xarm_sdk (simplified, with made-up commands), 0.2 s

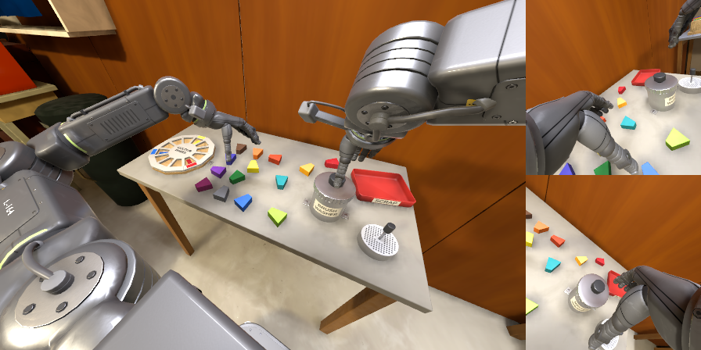R 433 50 241, 0 0 -100, 100 0 0, 81, tips 13 -10 103, 18 89 104, 3 90 105, -11 90 102, -24 88 86. L 434 303 193, -2 -39 -92, -95 28 -10, 81, tips 13 10 103, 18 -89 104, 3 -90 105, -11 -90 102, -24 -88 86. Base. Camera 123 46 465, 62 39 -68, 53 -85 0
right.set_servo_cartesian([433.5, 49.7, 241.0, -179.9, 0.1, 90.0])
right.set_gripper_position(850)
right.move_thumb(12.5, -10.3, 103.3)
right.move_index(17.7, 89.0, 104.3)
right.move_middle(3.3, 89.6, 105.3)
right.move_ring(-10.5, 89.9, 102.2)
right.move_little(-23.7, 87.8, 85.8)
left.set_servo_cartesian([434.4, 302.6, 193.2, -173.7, -22.1, -108.7])
left.set_gripper_position(850)
left.move_thumb(12.6, 10.3, 103.3)
left.move_index(17.8, -89.0, 104.3)
left.move_middle(3.3, -89.5, 105.2)
left.move_ring(-10.6, -90.1, 102.1)
left.move_little(-23.7, -87.9, 85.7)
base.move(0.0, 0.0, 0.0)

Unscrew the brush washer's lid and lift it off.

right.set_servo_cartesian([433.3, 49.6, 240.9, -179.8, 0.0, 90.0])
left.set_servo_cartesian([448.2, 248.9, 227.7, -174.6, -16.4, -116.9])
